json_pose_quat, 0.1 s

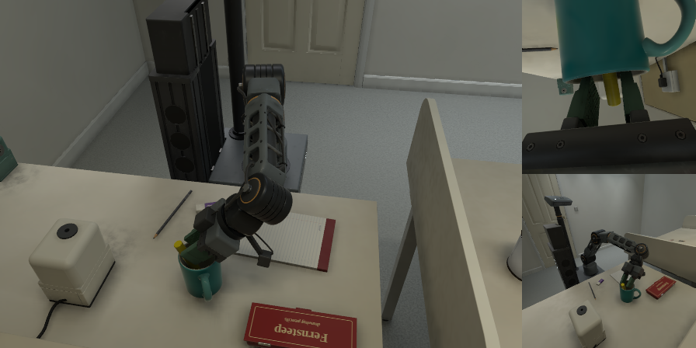R 23 -560 111, -72 -12 -68, 16 -99 0, 28. Camera 255 -1034 722, -15 75 -65, 98 18 -2
{"arm": {"position": [0.023, -0.560, 0.111], "rotation": [0.031, 0.915, 0.073, -0.396], "gripper": 0.028}}

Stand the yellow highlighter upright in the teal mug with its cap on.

{"arm": {"position": [0.033, -0.559, 0.131], "gripper": 0.060}}
